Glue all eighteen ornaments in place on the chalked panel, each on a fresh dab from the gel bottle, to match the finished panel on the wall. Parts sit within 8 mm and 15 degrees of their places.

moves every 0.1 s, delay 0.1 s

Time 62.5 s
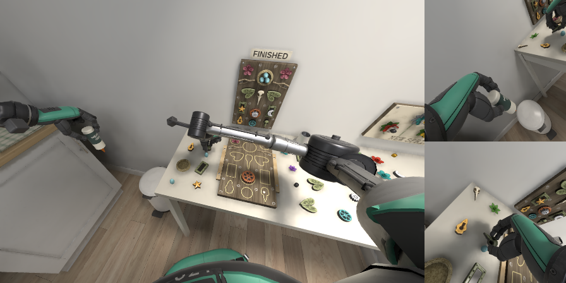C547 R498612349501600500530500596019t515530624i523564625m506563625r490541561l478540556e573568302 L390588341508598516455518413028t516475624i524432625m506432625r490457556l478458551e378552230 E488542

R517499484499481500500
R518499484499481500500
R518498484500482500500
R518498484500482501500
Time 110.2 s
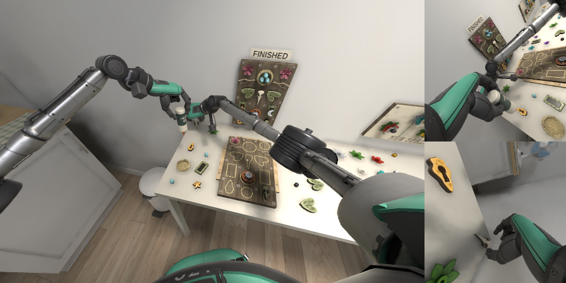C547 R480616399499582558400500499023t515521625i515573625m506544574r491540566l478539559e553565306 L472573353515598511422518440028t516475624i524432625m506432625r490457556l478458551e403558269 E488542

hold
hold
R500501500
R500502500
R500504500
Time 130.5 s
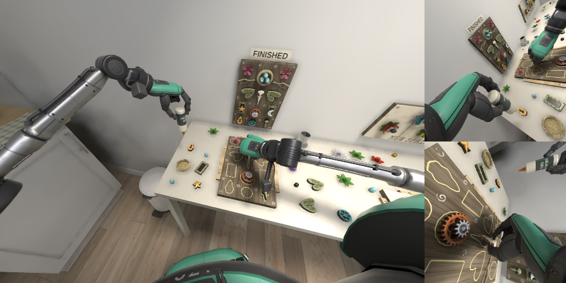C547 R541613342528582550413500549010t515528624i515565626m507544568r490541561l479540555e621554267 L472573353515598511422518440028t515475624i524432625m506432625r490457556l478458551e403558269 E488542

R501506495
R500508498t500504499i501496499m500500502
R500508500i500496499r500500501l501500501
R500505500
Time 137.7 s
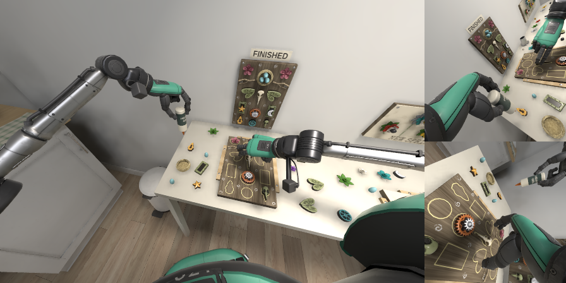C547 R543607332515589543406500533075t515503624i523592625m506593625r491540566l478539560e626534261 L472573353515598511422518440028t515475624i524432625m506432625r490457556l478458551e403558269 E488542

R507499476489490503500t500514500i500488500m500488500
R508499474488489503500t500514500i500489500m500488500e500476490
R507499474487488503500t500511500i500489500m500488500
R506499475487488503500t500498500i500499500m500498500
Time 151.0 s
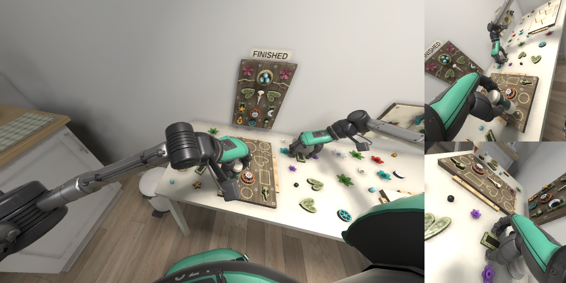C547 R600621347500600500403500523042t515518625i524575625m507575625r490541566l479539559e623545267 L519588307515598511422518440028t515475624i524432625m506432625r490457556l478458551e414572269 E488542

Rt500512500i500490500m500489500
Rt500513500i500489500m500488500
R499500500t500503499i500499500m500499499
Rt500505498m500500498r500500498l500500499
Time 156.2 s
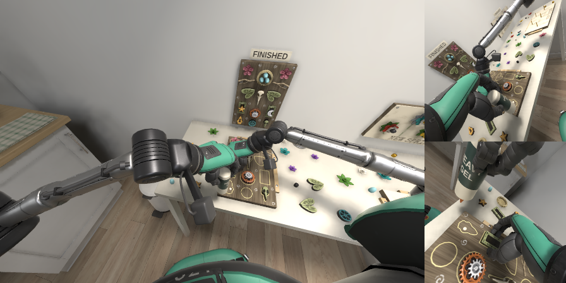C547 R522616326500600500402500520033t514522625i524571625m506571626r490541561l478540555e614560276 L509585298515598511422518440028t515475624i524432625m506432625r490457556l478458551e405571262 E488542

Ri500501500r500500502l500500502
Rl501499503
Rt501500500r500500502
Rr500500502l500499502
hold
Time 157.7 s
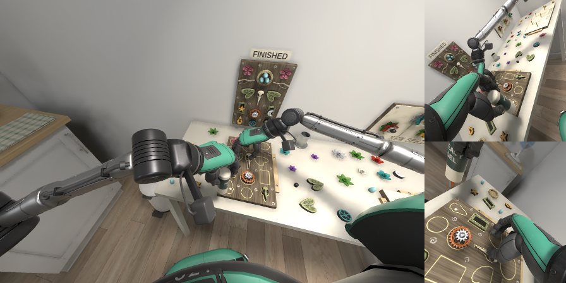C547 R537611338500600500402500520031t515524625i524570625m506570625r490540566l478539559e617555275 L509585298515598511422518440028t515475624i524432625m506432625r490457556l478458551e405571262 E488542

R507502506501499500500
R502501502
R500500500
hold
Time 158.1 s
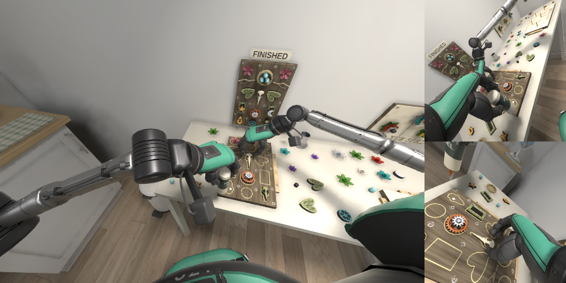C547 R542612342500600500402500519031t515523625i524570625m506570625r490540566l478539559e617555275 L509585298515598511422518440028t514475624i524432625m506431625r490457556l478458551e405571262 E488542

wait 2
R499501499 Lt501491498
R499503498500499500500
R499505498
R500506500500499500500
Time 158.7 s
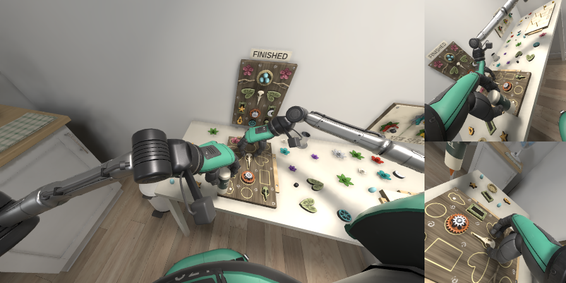C547 R541613342500600500402500518031t515523625i524570625m506570625r490540566l478539559e616555275 L509585298515598511422518440028t515475624i524432625m506431625r490457556l478458551e405571262 E488542

R500506500
R500505500
R500505500
R500505499
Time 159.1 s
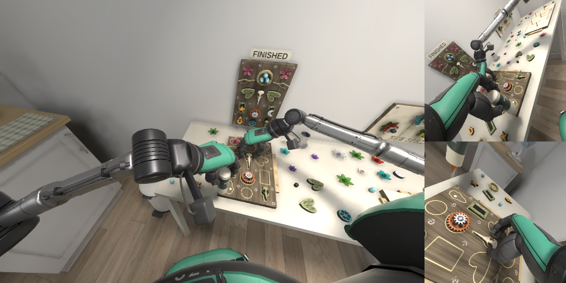C547 R541615342500600500402500517031t515523625i524570625m506570625r490540566l478539559e616556275 L509585298515598511422518440028t515475624i524432625m506431625r490457556l478458551e405571262 E488542

R499505499
R499506500
R500500500
hold
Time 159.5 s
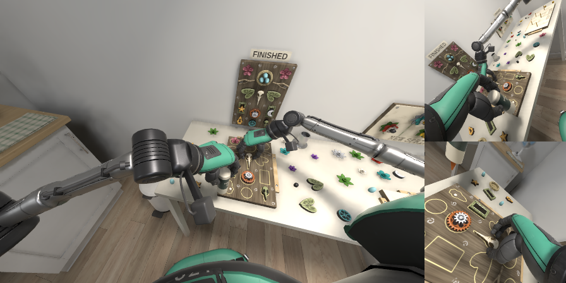C547 R541617342500600501402500517032t515523625i524570625m506570625r490540566l478539559e616557275 L509585299515598511422518440028t515475624i524432625m506431625r490457556l478458551e405571263 E488542

hold
hold
Lt502491498
hold
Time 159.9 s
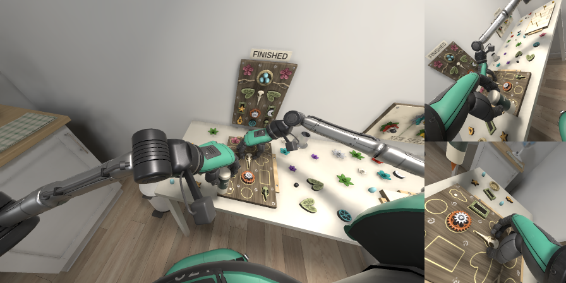C547 R541617342500600500402500517031t515523625i524570625m506570625r490540566l478539559e616557275 L509585298515598511422518440028t515475624i524432625m506431625r490457556l478458551e405571262 E488542

Rt499502500i500499500
Rt500508500i500493500m500494501
Rt500513500i500488500m500489501
Rt500509500i500489500m500489500
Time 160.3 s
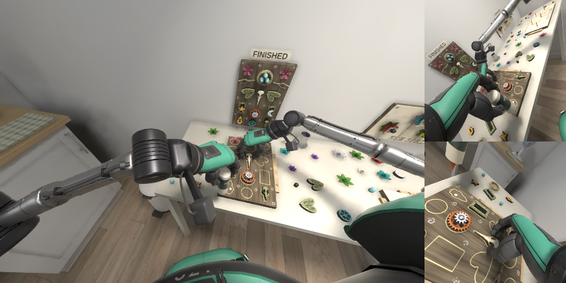C547 R541617342500600500402500517024t515527625i524566626m506567626r490540566l478539559e616557275 L509585299515598511422518440028t516475624i524432625m506432625r490457556l478458551e405571263 E488542

Rt500505498i500500499m500499498r500500499
Rr500500497l501500498
Ri499502499
R500500500r500500497l500500497
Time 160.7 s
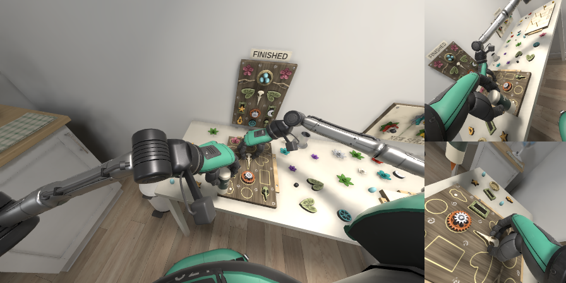C547 R541617342500600500402500517021t515529624i524564625m506566625r490540564l479539558e616557275 L509585298515598511422518440028t516475624i524432625m506432625r490457556l478458551e405571262 E488542

Rt500504499i499499500
hold
Rr500501498l500501499
hold
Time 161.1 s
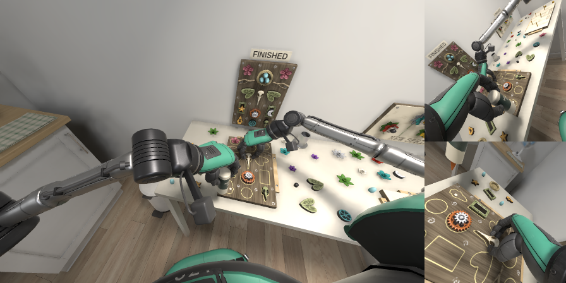C547 R541617342500600500402500517021t515529624i523565625m506566625r490540562l478539556e616557275 L509585298515598511422518440028t516475624i524432625m506432625r490457556l478458551e405571262 E488542

hold
R500499500
hold
R500498500
Lt500491498
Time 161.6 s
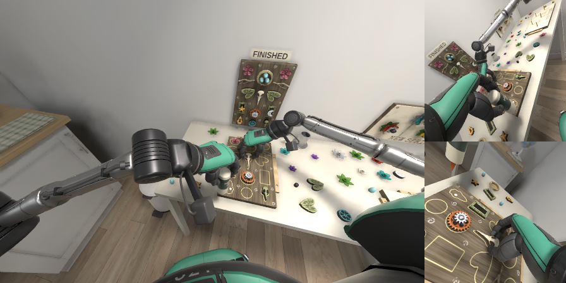C547 R541617342500600500402500517021t515529624i523565625m506566625r490541561l478540555e616557275 L509585298515598511422518440028t516475624i524432625m506432625r490457556l478458551e405571262 E488542

R500498500
hold
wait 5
R500499500
R500498500
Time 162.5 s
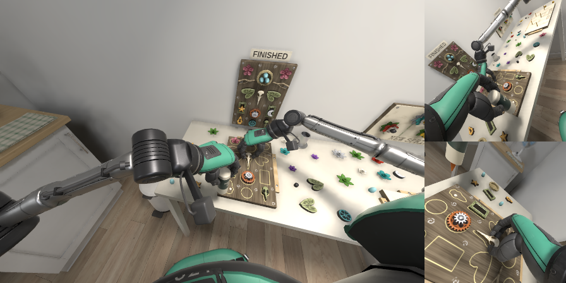C547 R541616342500600500402500517021t515529624i523565625m506566625r490541561l478540555e616557275 L509585298515598511422518440028t516475624i524432625m506432625r490457556l478458551e405571262 E488542

R500497500
R500497499
R500497499
R500498500
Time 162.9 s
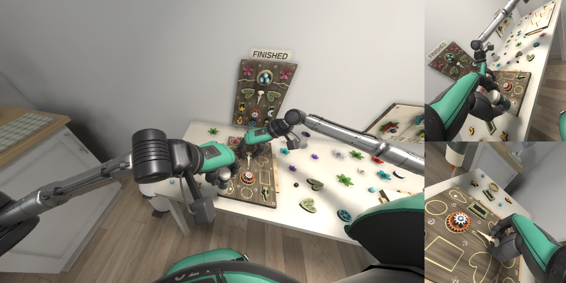C547 R541615342500600501402500517021t515529624i523565625m506566625r490541561l478540555e616556275 L509585298515598511422518440028t516475624i524432625m506432625r490457556l478458551e405571262 E488542

R500498500
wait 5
Rt500501500i500499500m500499500
Rt501500500i500499500m500499500
Rt500499500i500501500m500501500
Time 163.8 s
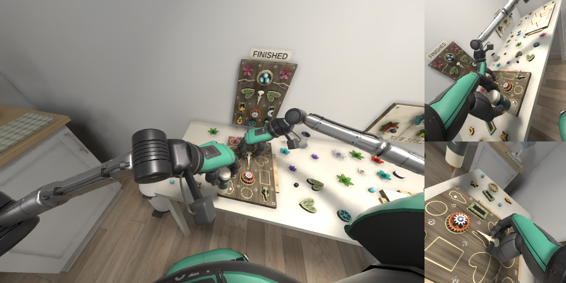C547 R541614342500600500402500517022t515529624i523565626m506567625r490541561l478540555e616556275 L509585298515598511422518440028t516475624i524432625m506432625r490457556l478458551e405571262 E488542

Rt500498500i500502500m500502500
Rt500498500i500503500m500503500
Rt500497500i500504500r500500501l500500501
Rm500501500r500500502l500499502
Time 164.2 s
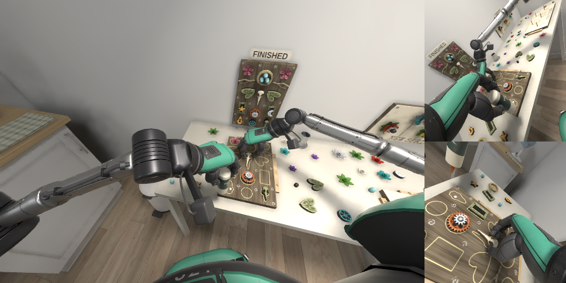C547 R541614342500600500402500517026t515527624i523567626m506568625r490541561l478540555e616556275 L509585298515598511422518440028t516475624i524432625m506432625r490457556l478458551e405571262 E488542

Rl501499503 Lt499491498m500505498
Rr500500502
Rr500500502
Rr500500502l500500502
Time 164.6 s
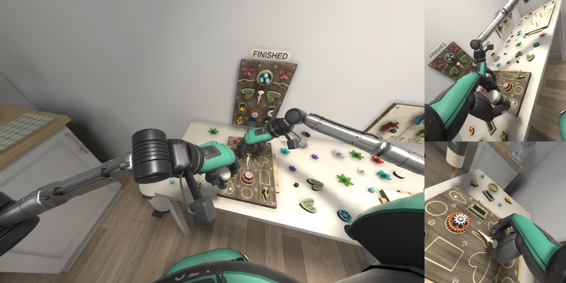C547 R541614342500600500402500517030t515525624i523570626m506569625r490541563l479539558e616556275 L509585298515598511422518440028t515475624i524432625m506432625r490457556l478458551e405571262 E488542

Rr500500502
hold
R500496500r500499501
R500489500
R499487500500503500500t500499500m500501500
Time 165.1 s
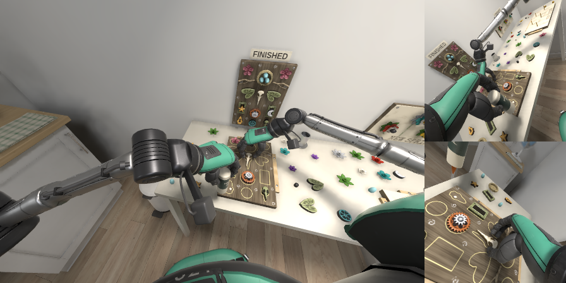C547 R541614342500600500402500517030t515525624i523570626m506569625r490541566l479539560e616556275 L509585298515598511422518440028t515475624i524432625m506432625r490457556l478458551e405571262 E488542

R498492501500508500500
R499498501499510500500
R500503500499508500500
R499504500500505500500
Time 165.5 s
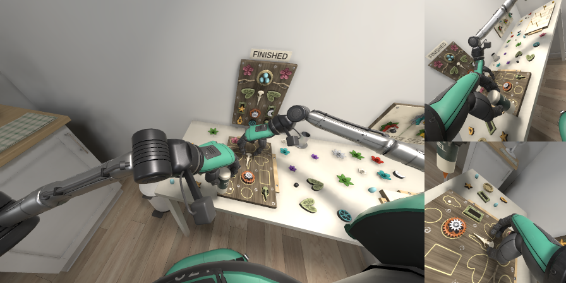C547 R541610342500600500404500527031t515524624i523570626m506570625r490540566l479539560e617554274 L509585298515598511422518440028t515475624i524432625m506432625r490457556l478458551e405571262 E488542

hold
hold
Lt501491498
hold
hold
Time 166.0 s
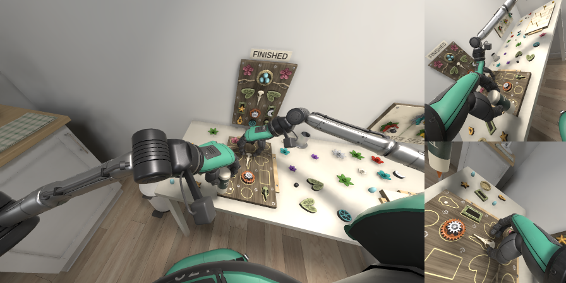C547 R540612342500600500405500531031t515524624i523570626m506570625r490540566l479539560e618554273 L509585298515598511422518440028t515475624i524432625m506432625r490457556l478458551e405571262 E488542

R501501500
R501503500
R501504500
R500505500
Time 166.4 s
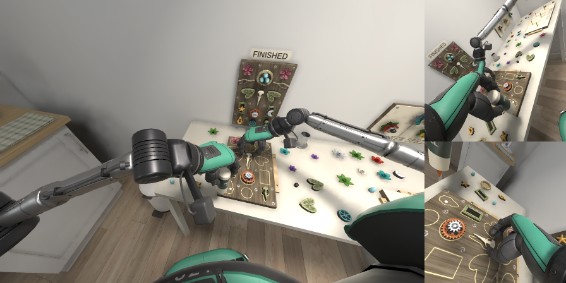C547 R541612342500600500405500531031t515524624i523570626m506570625r490540566l479539560e618554273 L509585298515598511422518440028t515475624i524432625m506432625r490457556l478458551e405571262 E488542

R500505500
R500505500
R499505500
R499505500
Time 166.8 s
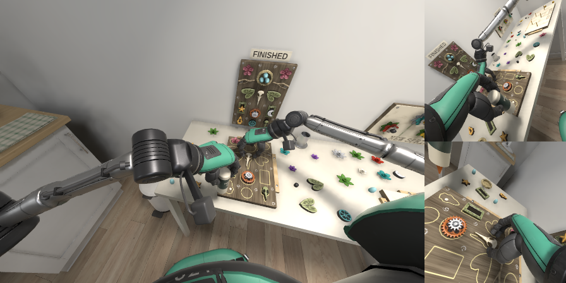C547 R541615342500600500405500531031t515524624i523570626m506570625r490540566l479539560e617555273 L509585298515598511422518440028t515475624i524432625m506432625r490457556l478458551e405571262 E488542

R500505500
R500505500
R500505500
R500500500
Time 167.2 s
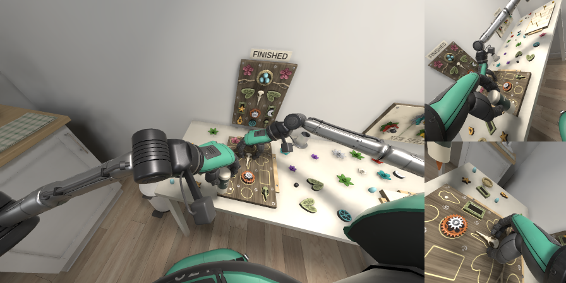C547 R541617342500600500405500531031t515524624i523570626m506570625r490540566l479539560e617556274 L509585298515598511422518440028t515475624i524432625m506432625r490457556l478458551e405571262 E488542

hold
R500500500
hold
Rt499500500
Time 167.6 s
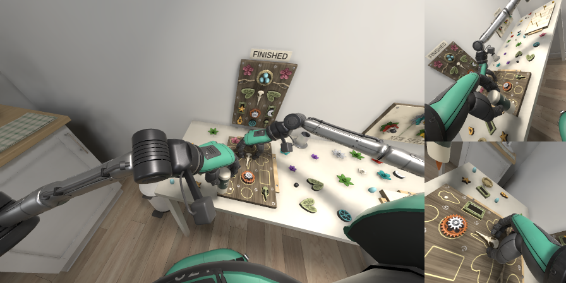C547 R541617342500600500405500531031t515524624i523570626m506570625r490540566l479539560e617556274 L509585298515598511422518440028t515475624i524432625m506432625r490457556l478458551e405571262 E488542

hold
Rt499502500i500497500m500498500
Rt500508500i500492500m500492500
Rt500512500i500488500m500488500
Rt500511500i500494500m500490500
Rt500502499i500498499m500499499
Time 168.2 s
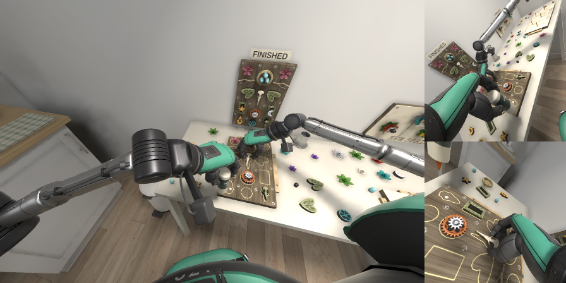C547 R541616342500600500405500531020t515528625i524562626m507564626r490540566l479539560e617556274 L509585299515598511422518440028t515475624i524432625m506432625r490457556l478458551e405571263 E488542

Rt500505498i500498499m500498498r500500498l500500498
Rr500500497
Rl501500497
Rr500501498
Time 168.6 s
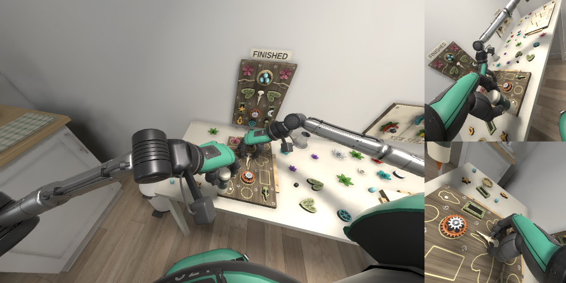C547 R541617342500600500405500531021t515527625i524562626m507564626r490540564l478539558e617556274 L509585298515598511422518440028t515475624i524432625m506432625r490457556l478458551e405571262 E488542

hold
Rr500501498l500501498 Lt502491498
hold
hold
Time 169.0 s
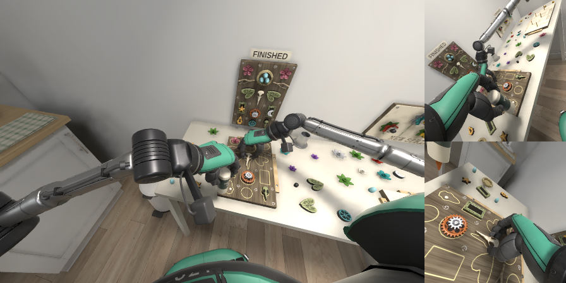C547 R541617342500600500405500531021t515527625i524562626m507564626r490541561l479540555e617556274 L509585298515598511422518440028t516475624i524432625m506432625r490457556l478458551e405571262 E488542

R500500500
R500499500
hold
R500498500500501500500
hold
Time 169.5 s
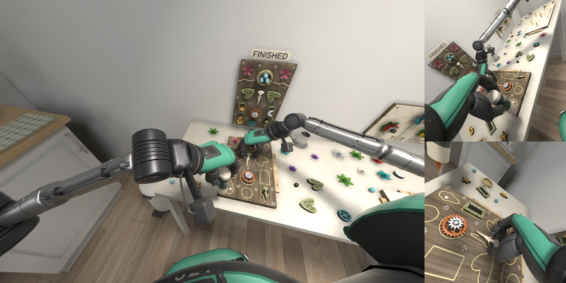C547 R541616342500600500405500531021t515527625i524562626m507564626r490541561l479540555e617556273 L509585298515598511422518440028t516475624i524432625m506432625r490457556l478458551e405571262 E488542

R500498500t501506499
hold
Lt499491498m500504499
hold
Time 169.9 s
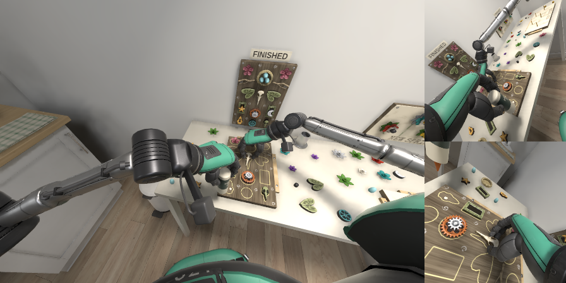C547 R541616342500600500405500532020t515528625i524562626m507564626r490541561l479540555e617555273 L509585298515598511422518440028t516475624i524432625m506432625r490457556l478458551e405571262 E488542

hold
hold
R500499499
R500498499
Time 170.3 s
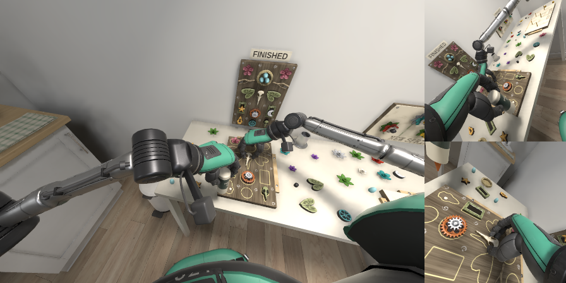C547 R541616342500600500405500532020t515528625i524562626m507564626r490541561l479540555e617555273 L509585298515598511422518440028t515475624i524432625m506432625r490457556l478458551e405571262 E488542

R500498500
R500497500
R500497500
R500497500
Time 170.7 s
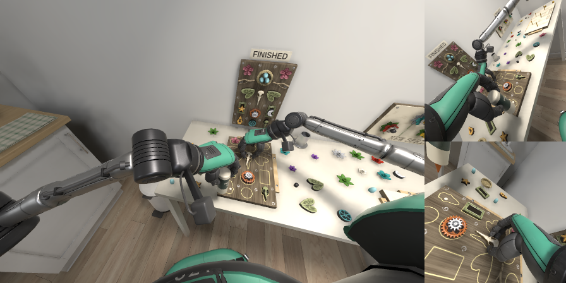C547 R541615342500600500405500532020t515528625i524562626m507564626r490541561l479540555e617555273 L509585298515598511422518440028t515475624i524432625m506432625r490457556l478458551e405571262 E488542

hold
hold
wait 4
R500494500 L505499505
R502487499 L510499512
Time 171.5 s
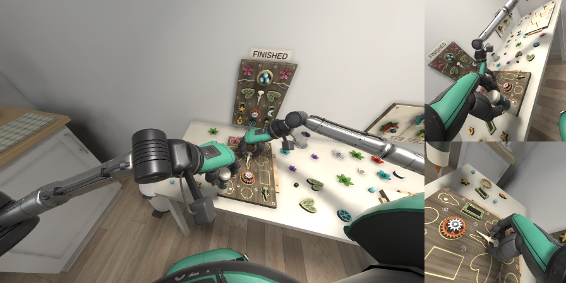C547 R541615342500600500405500532020t515528625i524562626m507564626r490541561l479540555e617555273 L509585298515598511422518440028t515475624i524432625m506432625r490457556l478458551e405571262 E488542

R510482497 L519500523
R521480495 L527500533
R534486493 L533499539
R543494491i499497499 L534499541
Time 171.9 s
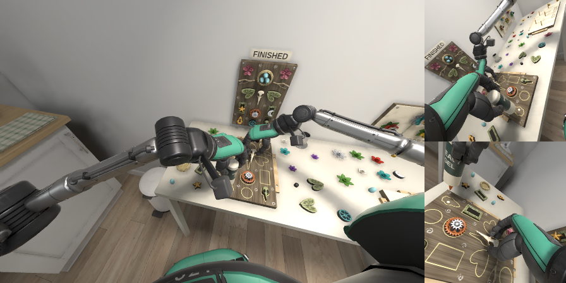C547 R547606341500600500405500532020t516528625i524562626m507564626r490541561l479540555e622546268 L519585310515598510422518440028t515475624i524432625m506432625r490457556l478458551e417570272 E488542

R546498489 L535500541
R545499489 L534501541
R542500490 L532506540
R537500492 L530510537
